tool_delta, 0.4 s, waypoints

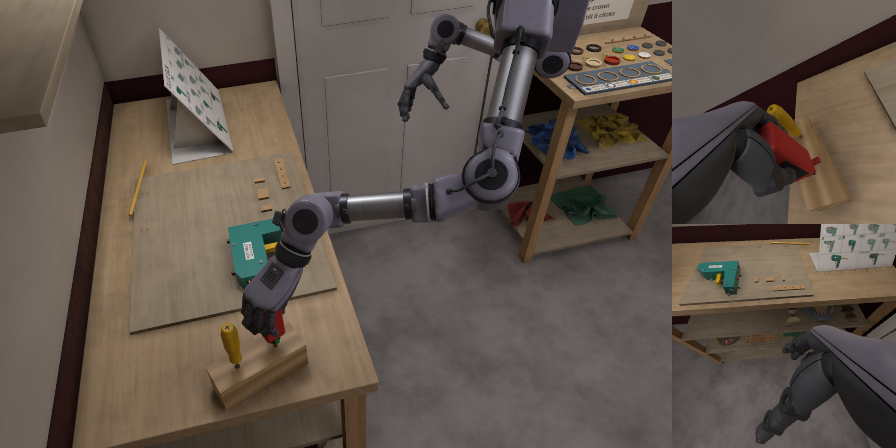R 220 796 1312, 26 82 -51, -91 39 16, 96, tips 15 -12 123, 26 105 124, 5 106 125, -16 106 122, -40 102 103. L -156 813 627, 0 100 1, 75 0 67, 35, tips 11 -24 123, 23 -73 125, 5 -75 126, -12 -66 121, -32 -66 109. Base. Camera 1846, -2 68 73, 100 4 0

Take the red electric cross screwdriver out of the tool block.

R500500500 L500500470500500500485t514445467i497538484m500525491r500499500l500500500
